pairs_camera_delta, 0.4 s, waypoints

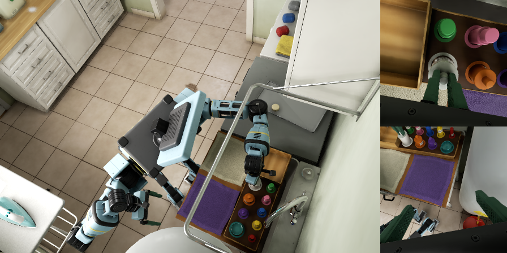R -139 363 1302, 70 35 63, 0 88 -48, 110. L 330 271 1499, 23 51 83, -47 80 -36, 15. Base. Camera 1596, -16 -47 -87

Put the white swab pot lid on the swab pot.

R: position x=+1 y=+0 z=+0 | L: position x=+2 y=+6 z=+10 rotation rx=+0.1 ry=-0.1 rz=+0.0 grip=-5
